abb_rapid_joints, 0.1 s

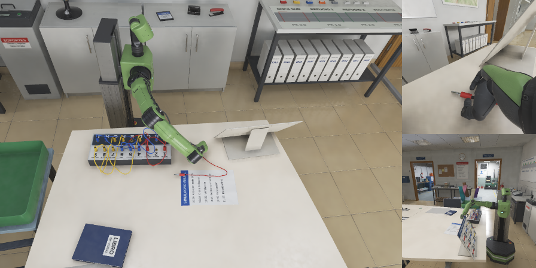R joints -47 112 75 67 107, 402 -417 9, -34 47 -81, 81 59 0, 13, tips 17 27 106, 17 67 108, 6 43 74, -10 40 66. Torso joints 460. Base. Camera 310 -1415 1358, 7 63 -77, 100 -2 8
MoveAbsJ [-46.7,111.7,75.0,66.7,106.9], vmax, fine, tool0;
g_MoveTo 13.2;
Set_thumb [17.3,27.0,106.1];
Set_index [17.2,67.1,108.0];
Set_middle [6.3,43.5,73.8];
Set_ring [-10.0,40.3,65.8];
Set_torso [460.0];
Set_base [0.0,0.0,0.0];

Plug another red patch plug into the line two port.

MoveAbsJ [-47.3,111.2,76.1,65.1,105.8], vmax, fine, tool0;
g_MoveTo 13.3;
Set_thumb [17.4,27.0,106.1];
Set_index [17.1,67.3,107.8];
Set_middle [6.3,43.5,74.0];
Set_ring [-10.0,40.2,65.1];
